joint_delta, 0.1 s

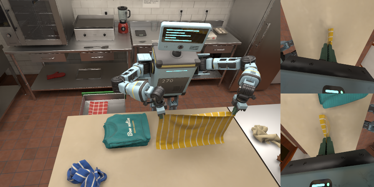R joints 112 43 -81 96 104 -93 -35, 488 -189 1138, 0 21 -98, -100 0 0, 2. L joints 141 50 -123 94 -69 85 116, 489 332 1128, 0 1 -100, 98 -18 0, 3. Torso joints 488. Base. Camera 1210 -435 2004, -74 10 -67, 11 99 3

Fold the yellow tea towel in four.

R481521497550495513525498 L495525492548488489523501 B500500500
